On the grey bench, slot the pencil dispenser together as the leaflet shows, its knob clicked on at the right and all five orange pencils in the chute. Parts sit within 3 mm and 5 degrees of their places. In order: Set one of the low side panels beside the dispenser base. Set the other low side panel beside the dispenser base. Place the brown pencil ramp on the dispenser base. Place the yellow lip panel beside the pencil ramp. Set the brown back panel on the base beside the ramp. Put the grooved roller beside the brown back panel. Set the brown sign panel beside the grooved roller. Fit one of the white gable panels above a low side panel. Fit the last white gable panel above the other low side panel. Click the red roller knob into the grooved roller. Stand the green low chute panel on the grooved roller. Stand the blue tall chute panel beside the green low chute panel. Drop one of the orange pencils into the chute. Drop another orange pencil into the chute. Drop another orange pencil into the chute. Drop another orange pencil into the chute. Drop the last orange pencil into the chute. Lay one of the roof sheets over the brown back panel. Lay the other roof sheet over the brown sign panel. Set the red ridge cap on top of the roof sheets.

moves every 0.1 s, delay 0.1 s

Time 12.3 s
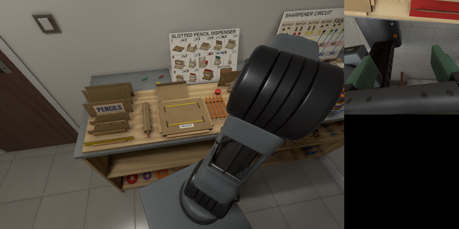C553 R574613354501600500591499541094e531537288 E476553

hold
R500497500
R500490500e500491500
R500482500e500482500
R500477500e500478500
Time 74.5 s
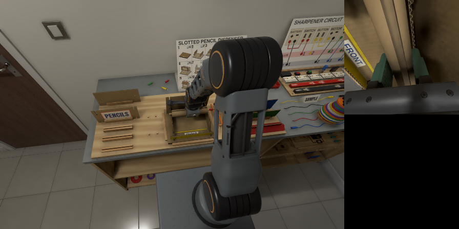C555 R519664370497596527486473595035e528547309 E492555

R500505500
R500504500
R500504500
hold
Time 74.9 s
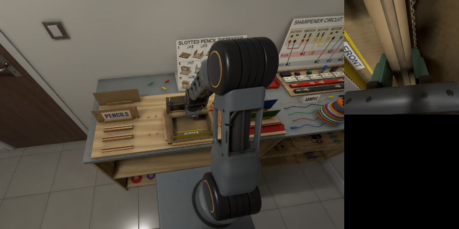C555 R519666370497596527486473595035e528548311 E492555

R501501499499500500500
hold
hold
R500501500500500500511
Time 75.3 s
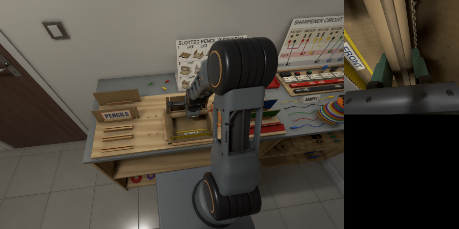C555 R519666370496596526486473595035e528548311 E492555

hold
hold
hold
R500499500
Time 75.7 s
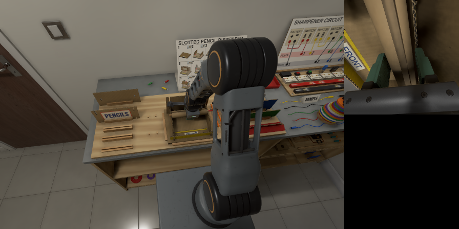C555 R519667370496596526486473595046e528548312 E492555

R500496500
R500491500
R498482500
R493475499499500499475
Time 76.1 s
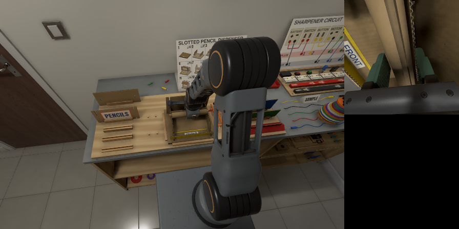C555 R519664370496596526486473595046e528547310 E492555

R484470500498500499500
R474468500497500500500
R463473501496500500500
R453481501496500500500
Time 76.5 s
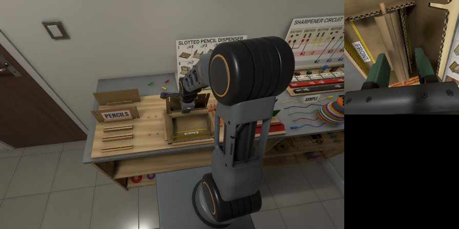C555 R510651369497597523486476596041e527543302 E492555

R446491501496500500500
R443497501496500500500
R443500501495500500500
R442501500495500500500
